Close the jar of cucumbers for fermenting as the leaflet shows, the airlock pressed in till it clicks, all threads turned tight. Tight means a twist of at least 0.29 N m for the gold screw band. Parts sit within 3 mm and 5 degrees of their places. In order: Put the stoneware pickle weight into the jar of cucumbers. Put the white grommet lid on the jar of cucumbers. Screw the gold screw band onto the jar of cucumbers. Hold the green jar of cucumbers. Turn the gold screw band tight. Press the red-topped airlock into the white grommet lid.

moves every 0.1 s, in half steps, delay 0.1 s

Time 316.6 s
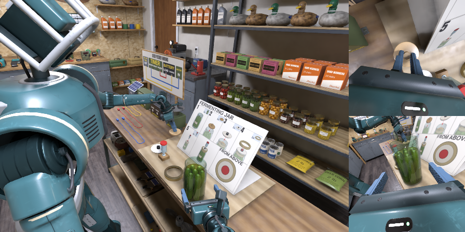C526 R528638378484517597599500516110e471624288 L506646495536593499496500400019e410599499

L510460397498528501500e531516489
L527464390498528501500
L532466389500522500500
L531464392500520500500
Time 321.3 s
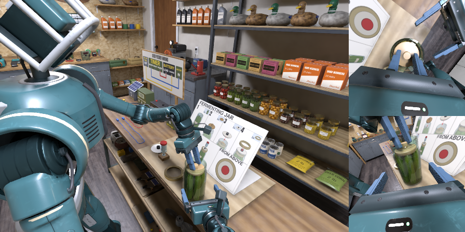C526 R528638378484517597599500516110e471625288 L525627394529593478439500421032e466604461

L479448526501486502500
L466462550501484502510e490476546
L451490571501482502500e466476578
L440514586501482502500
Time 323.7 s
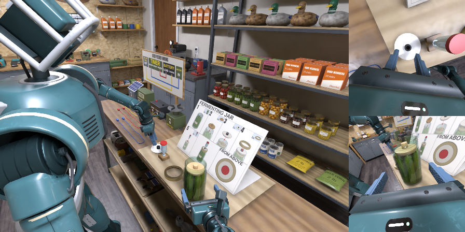C526 R528638378484517597599500516110e471624288 L480655475529596500501500400042e398583505

L521524498
L521530498
L513530498
L509526499
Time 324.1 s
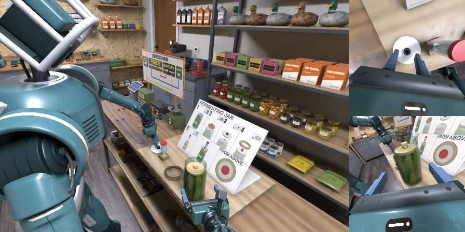C526 R528638378484517597599500516110e471624288 L483660474529596500501500400042e401589503

L506522498
L503512501
hold
hold
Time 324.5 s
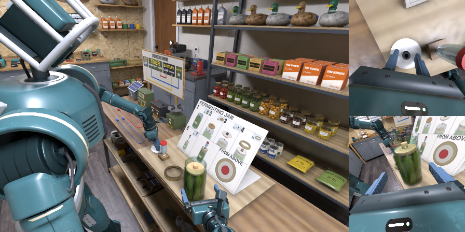C526 R528638378484517597599500516110e471624288 L484664474529596500501500400042e401591503

L500500500500500500460
L500500500500500500460
L500500500500500500460
hold
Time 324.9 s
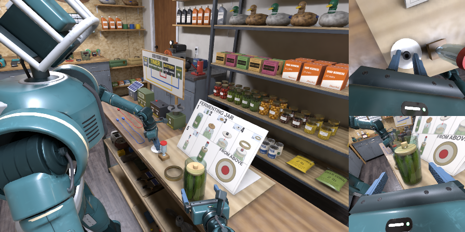C526 R528638378484517597599500516110e471624288 L484663474529596500501500400023e401591503

hold
hold
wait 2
L500474500
L503446501500502500500
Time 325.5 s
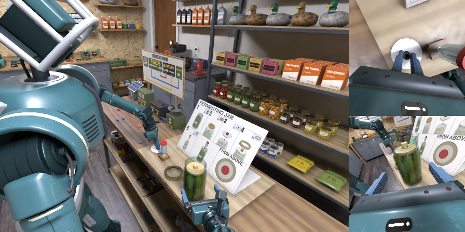C526 R528638378484517597599500516110e471624288 L484663474529596500501500400020e401591503

L508420504500506500500
L512408507500512500500
L514396507498518501500
L519392504498520501500
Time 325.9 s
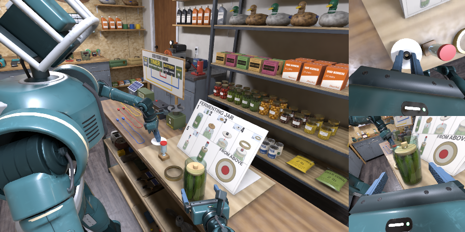C526 R528638378484517597599500516110e471624288 L486646475529596499495500400020e401583505

L530394492498520501500
L544406475498522501500
L561430454500522500500
L573454436500522500500
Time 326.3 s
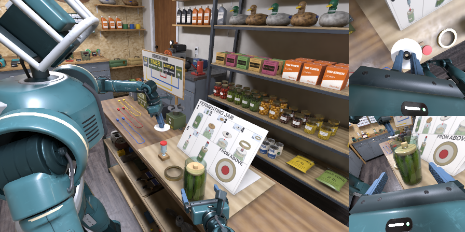C526 R528638378484517597599500516110e471624288 L493625473528596494479500402020e412586505

L576474420500518500500
L572486413500516500500
L562492405500516500500
L553492399500518500500
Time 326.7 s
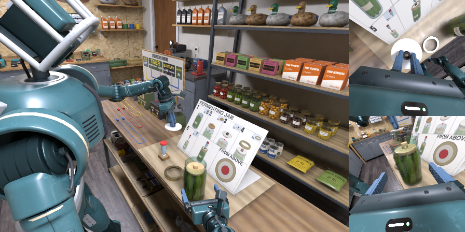C526 R528638378484517597599500516110e471624288 L508620456527596490466500406020e435593497

L538490392500520500500
L529490389500522500500
L521490387499520498500
L518490387499518498500
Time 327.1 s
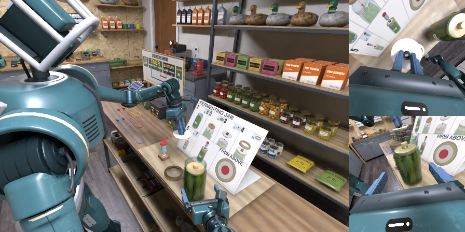C526 R528638378484517597599500516110e471624288 L516618434525596487452500412020e452595485

L516492388500518500500
L514492392500518500500e562476449
L513492409499516498500e550472459
L510492433499512498500
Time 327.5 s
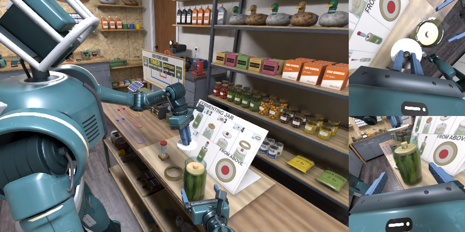C526 R528638378484517597599500516110e471624288 L519616411523596484441501419020e465592474

L504496463
L501498487
hold
hold
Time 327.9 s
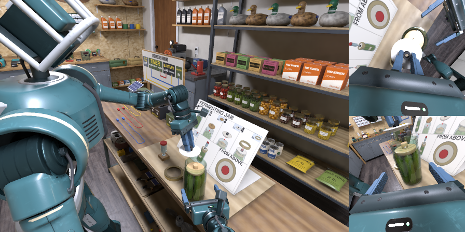C526 R528638378484517597599500516110e471625288 L520615404523596482438500421020e468591471

L511502481
L521504459
L524506453
L521510459
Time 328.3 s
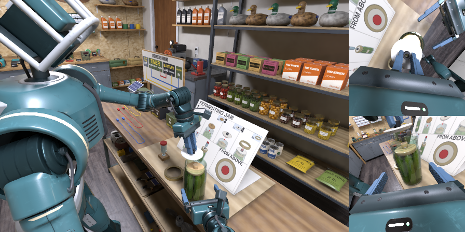C526 R528638378484517597599500516110e471625288 L523616397522596482438500421020e471591466

L514516474500500500500
L507522486
L502524496
L500522500
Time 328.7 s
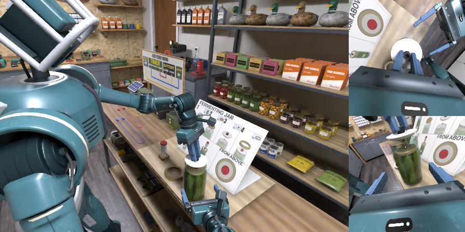C526 R528638378484517597599500516110e471625288 L525620394522596482438500421020e472592462

L500518500
L500514500
hold
hold
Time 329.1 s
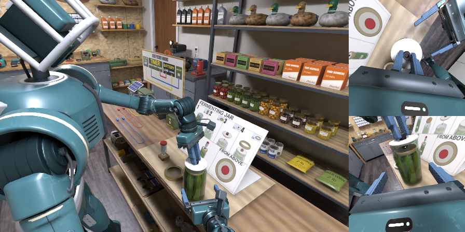C526 R528638378484517597599500516110e471624288 L525623394523596482438500421020e472593463

L500502500500500500513
hold
hold
L500500500
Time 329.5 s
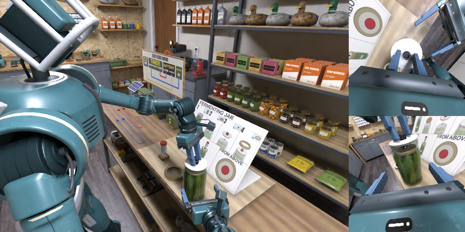C526 R528638378484517597599500516110e471625288 L525623394523596482438500421033e472593463

L498496501500498500500
L490482507502488503500
L477468513503476505540
L456490517504462507540e497490514
L437526525505450511540e488490532
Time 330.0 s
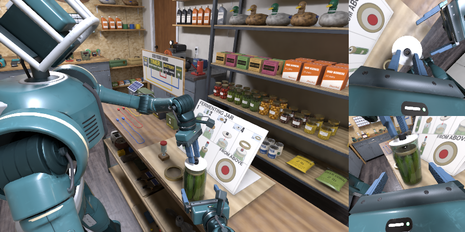C526 R528638378484517597599500516110e471624288 L522619395522597486448500415039e472592464

L428552536504444514540e478500539
L426560545503444512540e470508545
L439570556502442513540e462512547
L458574567501442516540
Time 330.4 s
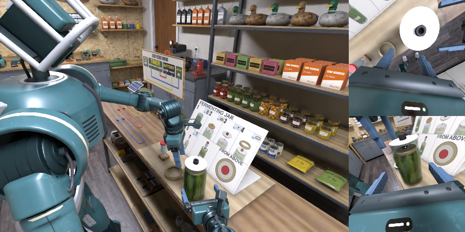C526 R528638378484517597599500516110e471625288 L507630403517599497485500401075e466593473

L481574576500442514500
L495572578499444513500
L503566568496448512500
L502560554496454512500
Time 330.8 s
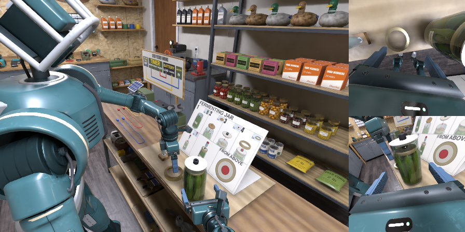C526 R528638378484517597599500516110e471624288 L503645419506600501526500403110e456598480

L501556533498466508500
L501548516499478506500
L501530504498490501500
L500510500500496500500
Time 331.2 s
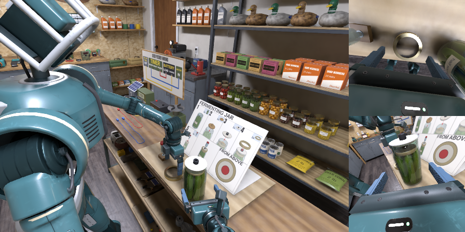C526 R528638378484517597599500516110e471624288 L504656425499600500547500412110e453602480

L500500500
hold
L500504500
L504522499
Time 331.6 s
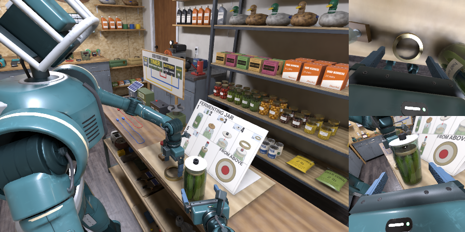C526 R528638378484517597599500516110e471624288 L504657425500600500548500412110e453602480

L507540500
L506544501
L501536502
L500518500
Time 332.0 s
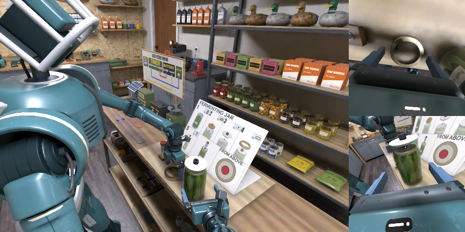C526 R528638378484517597599500516110e471624288 L505664425500600500548500412110e452605479

hold
hold
L500500500500500500460
L500500500500500500460
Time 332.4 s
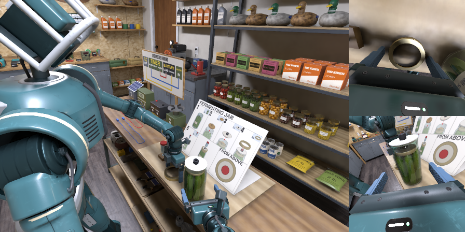C526 R528638378484517597599500516110e471624288 L505665425500600500548500412108e452605478

L500500500500500500460
L500500500500500500460
L500500500500500500490
L500500500500500500490
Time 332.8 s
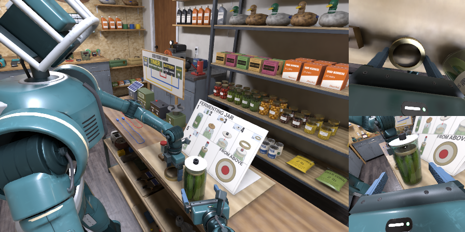C526 R528638378484517597599500516110e471624288 L505665425500600500548500412089e452605478

L500500500500500500490
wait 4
R499512520 L499476498
R498522537 L499448498499498498500
R495524554 L499428498499480498500
R494520559500502500500 L494422499500460500500
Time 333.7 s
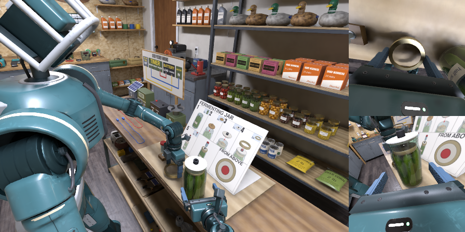C526 R528641384484517597599500516110e472626292 L505656424501600500552499415089e453602480

R491516562 L493408497500446500500
R491512559 L495396496500438500500e522466507
R493508551 L502392484500434500500e539440505
R495506542499500498460 L510394472500434500500e552420499
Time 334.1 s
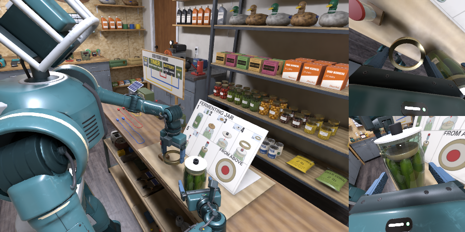C526 R526644397484517597599500516110e473629300 L504636423501600500583499444089e457595481

R497504524500500500460 L519402453500434500500e561412483
R498502508500500500460 L529416439500432500500e564412466
L535438423499434498500e563422450
R499500498500500500460 L538460417499440498500e557448435
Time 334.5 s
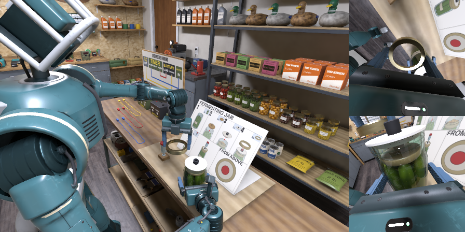C526 R526645400485517597599500516098e474629302 L509619411500600501599500488089e470577475

R500500500500500500460 L532480426499452498500e544476437
R497500499500500500460 L523492444499466498500
R497500499500500500490 L512500471499482498500
R498500501500500500490
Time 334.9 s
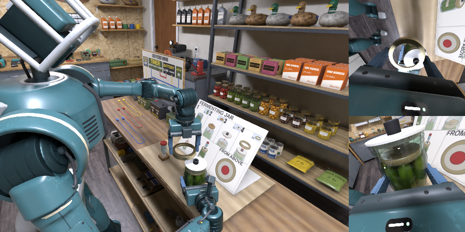C526 R526645400485517597599500515091e474629302 L514616399500600501599500514089e477574464

R498500501500500500490
hold
L500500500
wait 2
L523502487
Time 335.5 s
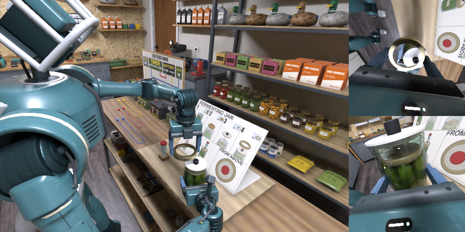C526 R526645400485517597599500515091e474629302 L514616399500600500599500515089e477574464

L545506477
L550510474
L540514480500500500500
L524520489
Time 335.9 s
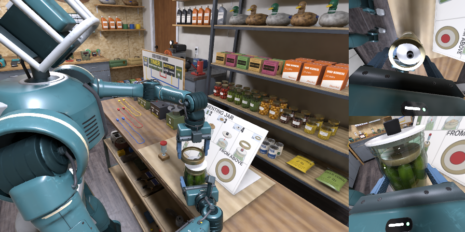C526 R526645400485517597599500515091e474629302 L523618395500600500599500515089e481574456

L511526495
L504528499
L501524502
L500518500
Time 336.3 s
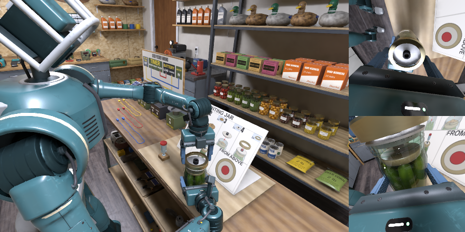C526 R526645400485517597599500515091e474629302 L525624394500600500599500515089e481576455

L500512500
L500506500
hold
hold
L500504500500526500500
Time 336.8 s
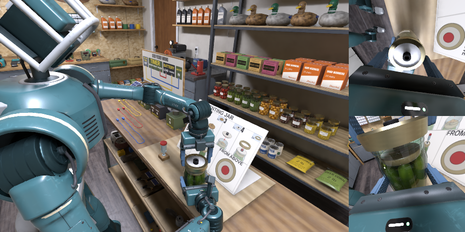C526 R526645400485517597599500515091e474629302 L524625394499600500599501515089e480577455

L500504500500558500500
L500504500500586500500
L502504499500600500500
L502504499500606500500
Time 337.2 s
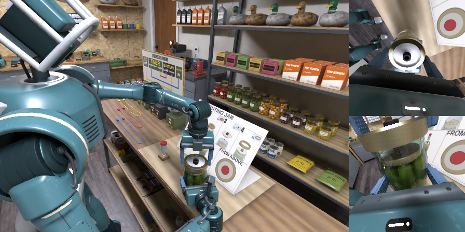C526 R526645400485517597599500515091e474629302 L524625394500600500596500471089e481575456

L500504500501608502500
L500504500501610502500
L501504502501610502500
L500504500501610502500
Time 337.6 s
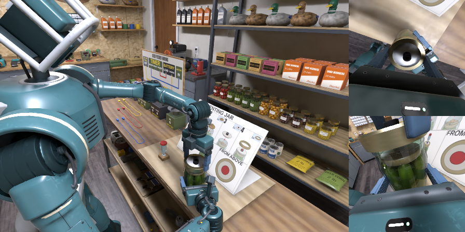C526 R526645400485517597599500515091e474629302 L524625394501600499548499412089e481573456

L501504502502610503500
L501504502504610502500
L501504502503608501500
L501504502503608501500
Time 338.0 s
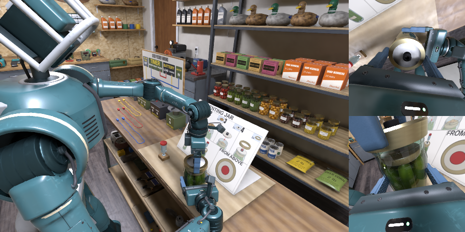C526 R526645400485517597599500515091e474629302 L524625394500600499472499404089e481572457

L501504502503610501500
L501504502503610501500
L501502502503610501500
L503502501503610501500
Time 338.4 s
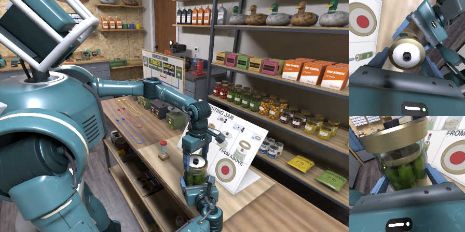C526 R526645400485517597599500515091e474629302 L524626394500600499413499451089e481570457

L503502501503608501500
L503502501502608499500
L503502501502608499500
L503502501501608502500
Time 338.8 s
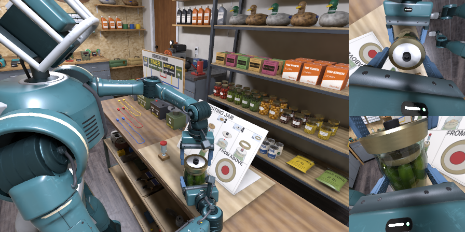C526 R526645400485517597599500515091e474629302 L524626394500600499404500527089e481569457

L503502501501608502500
L503502501503610501500
L501502502503610501500
L501502502503608501500
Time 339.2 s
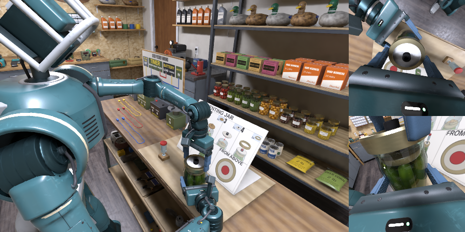C526 R526645400485517597599500515091e474629302 L524626394500600499451501587089e481568457

L503502501503608501500
L503502501503608501500
L503502501503606501500
L503502501503594501500
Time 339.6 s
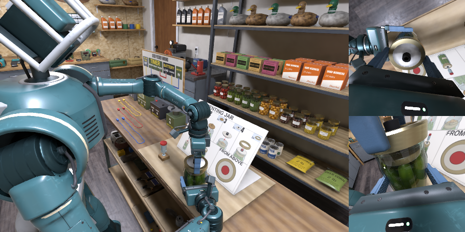C526 R526645400485517597599500515091e474629302 L524626394500600499525501597089e481567457

L503502501504576499500
L503502501504544499500
L503502501503516498500
hold
